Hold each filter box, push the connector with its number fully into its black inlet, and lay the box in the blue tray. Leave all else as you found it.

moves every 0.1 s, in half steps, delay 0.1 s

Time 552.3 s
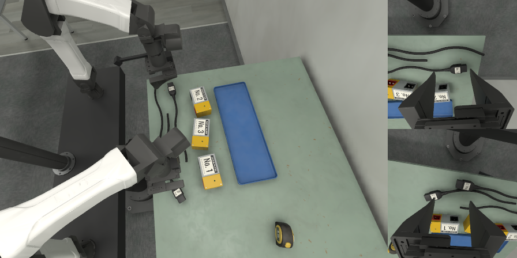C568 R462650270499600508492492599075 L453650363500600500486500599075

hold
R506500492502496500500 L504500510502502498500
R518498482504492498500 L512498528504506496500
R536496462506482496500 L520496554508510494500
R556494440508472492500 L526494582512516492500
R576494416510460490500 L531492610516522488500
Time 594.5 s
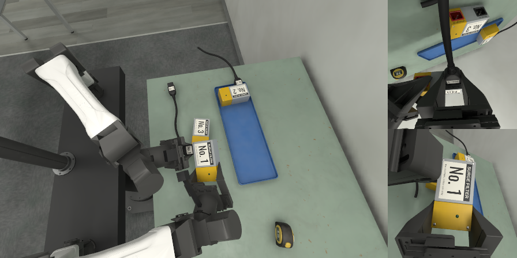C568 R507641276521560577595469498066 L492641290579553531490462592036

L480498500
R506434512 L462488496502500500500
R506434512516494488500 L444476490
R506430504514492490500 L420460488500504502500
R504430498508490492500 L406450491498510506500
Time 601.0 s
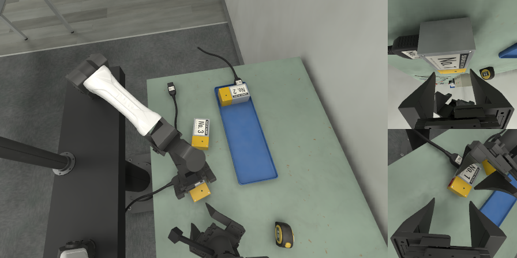C568 R498653241483586548564473572075 L497667261531569435593493537075

L500548502
L498536500500500500460
L498522500500500500460
L502514504500500500460
L500514504500500502490
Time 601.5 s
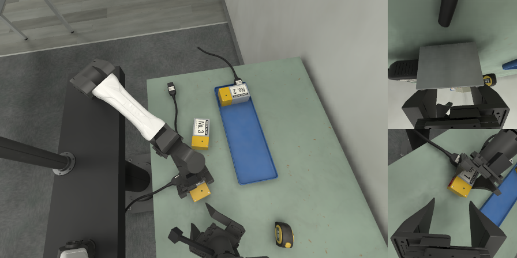C568 R498653241483586548564473572075 L497675261531569435593493537066

L498514500500500502490
L498514500500500500490
L500504498498500500500
L516456486490500492500
L528402470480502484500
L534370476480500482500
R500502498502498498500 L536342482
R492494494502492492500 L548320496478498478500
R480484492504482484500 L566312512476496476500
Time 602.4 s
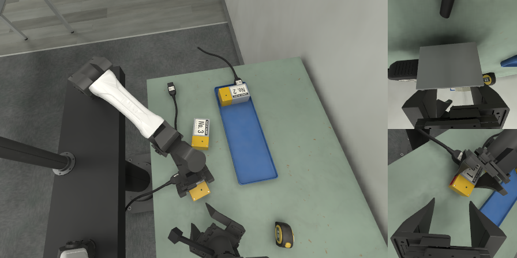C568 R498653241483586549564472572075 L497669262531570435592494538066

R470472504508466470500 L588332539476490474500
R470466522510448454500 L606366565480484476500
R476470546514432436500 L620404587484478480500
R482480572514418426500 L627426599486474482500
R491494600516410420500 L635434603484472480500
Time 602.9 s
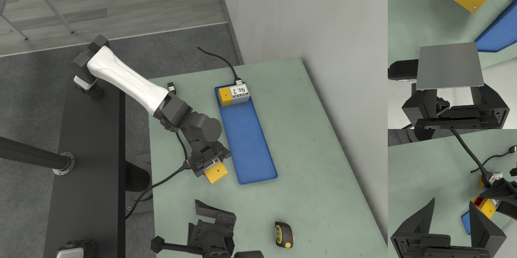C568 R493648245492586551525453584075 L513654278542566437587491548066

R503506620516410420500 L639440603484470478500
R517520634516412422500 L639442605486470478500
R525526642514414426500 L639440605486470476500
R529524640514422432500 L629444601488472476500
R529524630512432440500 L613450591488474478500
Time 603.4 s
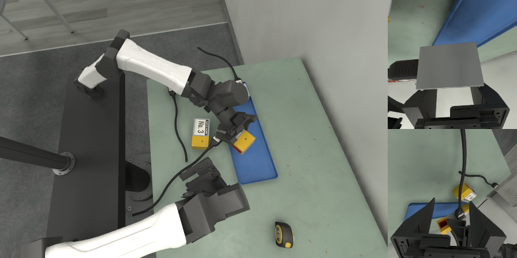C568 R495651271504580560442453567075 L537656303557563447573489567066

R523522604510448454500 L594460571490480480500
R518518576508464468500 L576462546490486480500
R508510546504480482500 L560458524
R504504524502490492500 L548450504
L538444492
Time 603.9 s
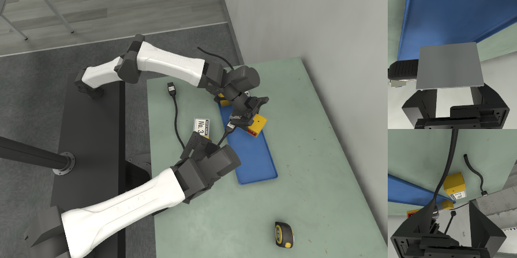C568 R498654288506574567415469543075 L548663317562564455565490575066

hold
hold
hold
R492500512500498498500 L528448482492502482500
R484500524500494494500 L528454480
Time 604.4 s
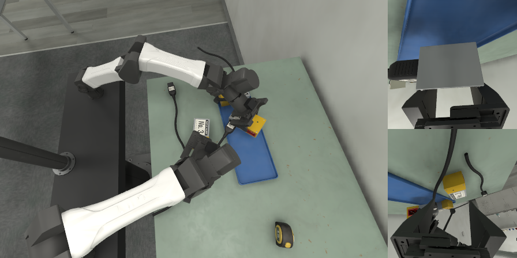C568 R498654289506574567414469541075 L549664318563563455564490576066

R480510544502486486500 L528462478490504482500
R484520564504476476500 L528468474490506482500
R496524582510466468500 L530472472490506482500
R507526588512462462500 L532476472490504482500
R514530572510468468500 L536468476490504480500
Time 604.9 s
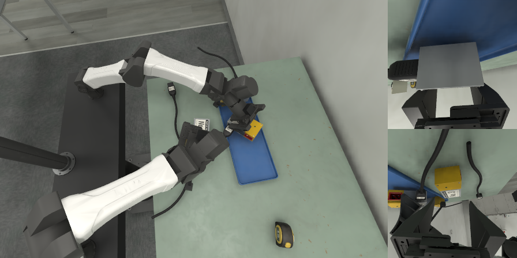C568 R496657301506570571405481527075 L548673316560565454566493575066

R514530552508476476500 L536462480490502480500
R510522532504484486500 L530472482492502484500
L520488486496502488500
R504502508502496496500 L512500496498502494500
R502498506 L500516508500500500510
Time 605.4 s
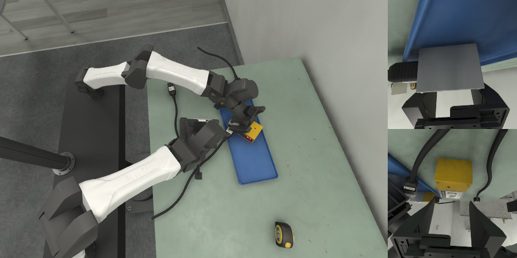C568 R498662309505567574401494513075 L549674316560565453566493575066

L498514504502502502500
hold
hold
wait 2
L500504502500500500500
L498500502
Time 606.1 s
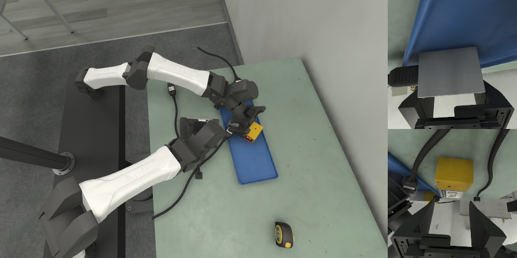C568 R498661310505567574401494513075 L549676317559566453566493574075

L498490504
L498464504498500498500
L498434504500500496500
L490410516504500496500
L480396532510500498500
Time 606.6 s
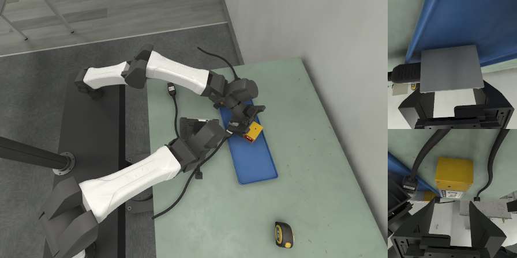C568 R498661310505567574401494513075 L548673317559566453566493574075

L460394554520502504500
L438404576530502512500
L411418595540506520500
L391434609546508526481
L371458609552514534500
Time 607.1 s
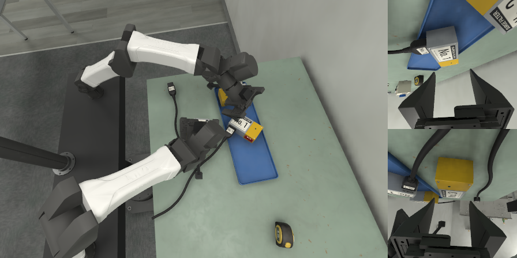C568 R498661310505567574401494513075 L539653329555575464568484572075

L357478605556518538500
L345494597558522542500
L341502593558526544500
L343508589558526546500
L350514581556530544500
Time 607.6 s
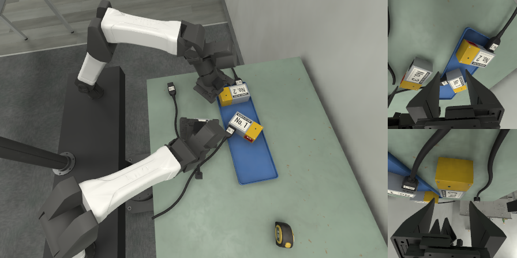C568 R498661310505567574401494513075 L509648350529596493582480554056

L358530567554532544500
L366550555552534544500
L378564543546534544500
L394568531538530540500
L422554522528524530500
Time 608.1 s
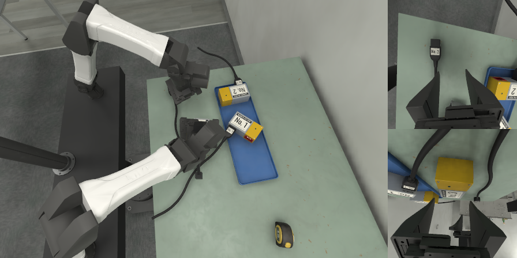C568 R498661310505567574401494513075 L479658363498596528596495527056

L446538514520518520500
L468524508512510512500
hold
hold
L498504500502502502500
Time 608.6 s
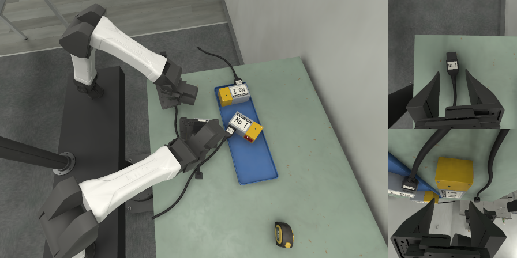C568 R498661310505567574401494513075 L468666366487590541598507516056

R500502504 L498506502
R502510506 L498514508
R500522510 L498524512502500502500
R500544510500500502500 L496538512
R498560508 L496550514
R498568506 L496554512502500500500
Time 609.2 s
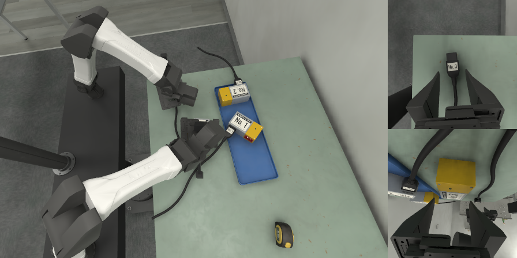C568 R498664311506566575401494513075 L467669367487590542598507516056

R498566502498500502500 L498554508
R498552502 L498544506
R498536500500500502460 L498532506502500502460
R498522500500500502460 L498518504502500502460
R496514502500500502460 L498510504502500502460
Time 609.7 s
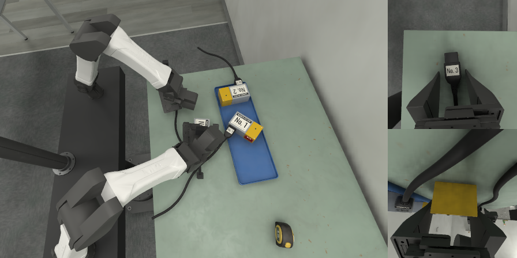C568 R499675311505567574401493513073 L467678368487589543598507516045

R498512500498500500490 L498508504500500502490
R502504502500500498490 L498504502500500502490
R514464516508498492490 L500490502500500500490
R526420528516498484500 L504470502
R526386532518498482500 L504444502500498498500
R520358530516502482500 L504420502498494496500
R508336528512512478500 L494406502494484494500
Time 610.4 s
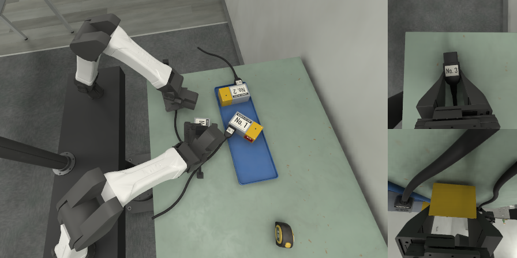C568 R498673312505566575401493513066 L467676369486589543598507516032

R494326528510524474500 L478402506492470492500
R476326530508542472500 L458406508488454492500
R456342528506560472500 L444414510484440490500
R438374526502574472500 L440428508480428488500
R428406526498584474500 L444442504478420488500
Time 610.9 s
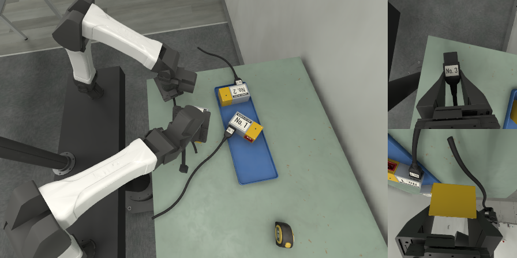C568 R494651313524567570405502531066 L463659370482592535594505535032

R428440534496588476500 L460460496478416490500
R432462542496588474500 L474478488478414492500
R438474548498580472500 L492492484480412494500
R448480554500568468500 L506502482480412494500
R460482546502550470500 L520510480482412496500
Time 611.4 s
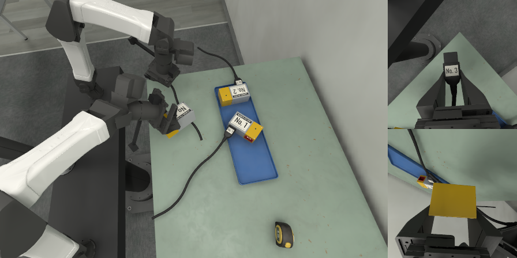C568 R475645316568568527446522581066 L452651368475597504553510584032

R470480536502534476500 L522516480480412500500
R486474526 L518518478480412504500
L512518478478414510500
R510464512508506488500 L512518474476414514500
L512516474474416516500
